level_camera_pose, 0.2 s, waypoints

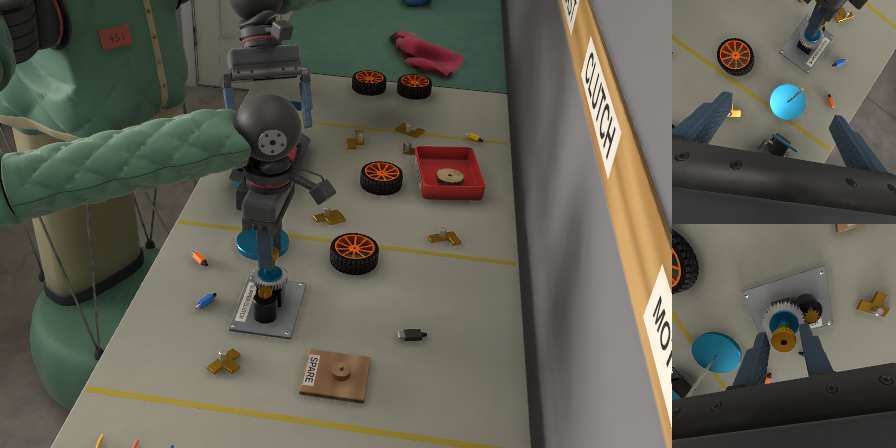R -67 707 919, 1 100 0, -21 0 -98, 34. L -78 602 1122, 15 83 -53, -96 0 -27, 110. Camera 1646, 3 58 82, 100 -4 0
R483677480501600500479500402034 L480651531515583447404500473110

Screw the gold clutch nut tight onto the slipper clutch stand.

R483677480500600500446500416020 L481650531515583446404500474110
